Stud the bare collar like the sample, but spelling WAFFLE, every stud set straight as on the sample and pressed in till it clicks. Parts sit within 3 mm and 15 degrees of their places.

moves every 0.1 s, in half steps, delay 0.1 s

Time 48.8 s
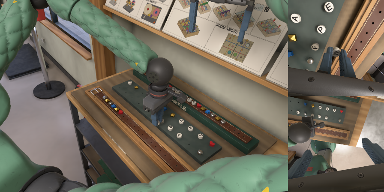C537 R545558394500600500588500453110e545534271 L512653418500600500433500426017e405550468

L410496549500512500500e416506538
L416498546500512502500
L423498543500512502500
L436500535500512500500
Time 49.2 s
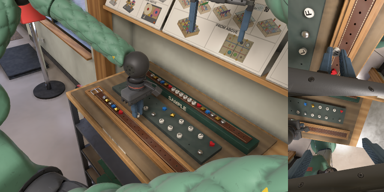C537 R545558394500600500588500453110e545534271 L493653428501600500427500431017e386550476

L449504527500510500500
L464506519500508502500e476512513
L479506511500506502500
L488502504
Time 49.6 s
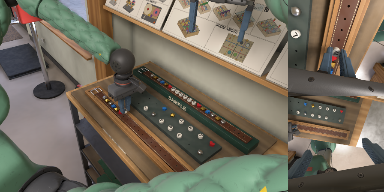C537 R545558394500600500588500453110e545534271 L483654435500600500422500437017e374553481

hold
hold
hold
L498508500
